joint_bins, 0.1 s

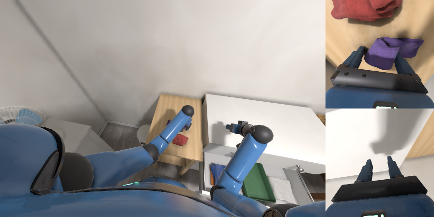R joints 23 5 129 13 -101 -16, 507 -342 456, 59 0 -81, 1 100 0, 44. L joints -32 26 79 -6 -101 11, 542 -43 317, 13 5 -99, 32 94 9, 88. Torso joints 697. Base. Head 11 52. Camera 104 15 1054, 61 12 -78, 20 -98 0

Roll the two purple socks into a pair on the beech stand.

128 128 128 128 128 128 118 128 128 128 128 128 128 214 128 128 128 128 128 128
